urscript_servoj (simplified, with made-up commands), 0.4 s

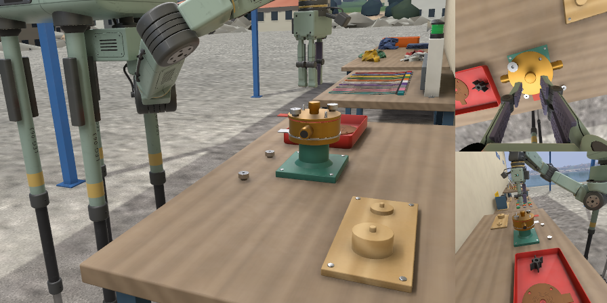R joints 55 113 -65 100 -61 108 71, 659 12 224, 1 0 -100, -27 -96 -1, 33. Torso joints 582. Base. Camera 901 -967 350, -41 86 -29, 91 42 -5
servoj([0.9522, 1.9761, -1.1269, 1.7369, -1.0731, 1.8936, 1.2309])
rq_move(184)
set_torso([0.582])
set_base([0.000, 0.000, 0.0000])

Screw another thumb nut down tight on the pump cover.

servoj([1.2580, 1.8896, -1.0460, 2.0245, -1.0329, 1.8668, 0.5694])
set_base([0.000, 0.000, 0.0001])
